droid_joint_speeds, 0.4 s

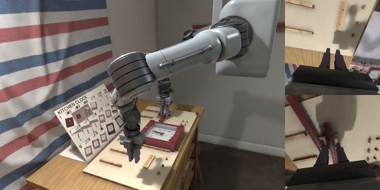R joints 75 37 -118 91 -53 -12 56, 430 -237 47, 0 0 -100, -100 6 0, 28. L joints 81 59 -117 111 -59 -16 -132, 367 320 115, 0 0 -100, -100 1 0, 18. Torso joints 730. Base. Camera -9 960 697, 41 -83 -37, -90 -42 -6

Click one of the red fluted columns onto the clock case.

[-0.04, -0.02, 0.00, -0.05, 0.03, 0.00, -0.02, 1.00, 0.00, 0.00, 0.00, 0.00, 0.00, 0.00, 0.00, 0.81, 0.000, 0.000, 0.000, 0.000]
